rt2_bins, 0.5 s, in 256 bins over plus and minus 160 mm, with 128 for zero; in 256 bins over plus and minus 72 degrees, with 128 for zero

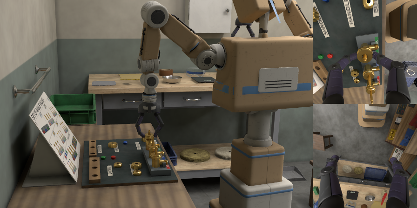R 393 -114 452, 0 0 -100, 0 100 0, 126, tips 0 -74 146, 0 74 147. L 26 520 104, 0 0 -100, -24 -97 0, 34, tips 0 26 145, 0 -25 145. Base. Camera -1484 967 609, 93 -29 -23, -30 -95 1

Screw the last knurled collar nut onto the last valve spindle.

0 128 128 128 128 128 128 0 128 128 128 128 128 128 128 128 119 128 128 128 216 128 128 128 128 128 128 128 128 128
